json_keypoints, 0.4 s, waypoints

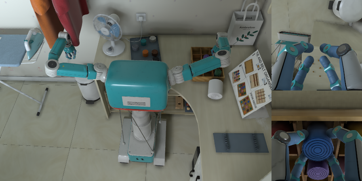R 444 -599 76, 1 0 -100, -72 69 -1, 44, tips 0 -28 123, 30 0 123, 0 30 123, -28 0 123. L 279 558 198, -1 1 -100, 60 80 0, 20, tips 0 17 123, 17 0 123, 0 -17 123, -17 0 123. Base. Camera -1026 -188 1621, 57 11 -81, 10 -99 -7
{"right": {"points": [442.9, -598.9, 196.1, 467.2, -620.9, 76.3, 420.7, -576.6, 75.9], "thumb": [0.0, -28.0, 123.4], "index": [30.2, 0.0, 122.9], "middle": [0.0, 29.7, 123.2], "ring": [-27.8, 0.0, 122.6]}, "left": {"points": [279.9, 556.9, 318.4, 290.7, 573.5, 198.4, 266.7, 541.7, 198.4], "thumb": [0.0, 16.6, 123.2], "index": [16.7, 0.0, 123.1], "middle": [0.0, -16.6, 122.8], "ring": [-16.7, 0.0, 123.3]}, "base": [0.0, 0.0, 0.000]}

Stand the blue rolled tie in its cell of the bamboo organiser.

{"right": {"points": [442.5, -598.0, 186.8, 458.2, -613.6, 67.0, 427.9, -584.2, 66.6], "thumb": [0.0, -21.0, 121.4], "index": [21.2, 1.0, 119.9], "middle": [1.0, 19.7, 120.2], "ring": [-19.9, 1.0, 120.7]}, "left": {"points": [279.8, 557.0, 317.9, 290.6, 573.8, 197.9, 266.4, 541.7, 197.9], "thumb": [0.0, 16.0, 122.3], "index": [16.6, 0.0, 123.2], "middle": [0.0, -16.5, 122.9], "ring": [-16.1, 0.0, 123.4]}}
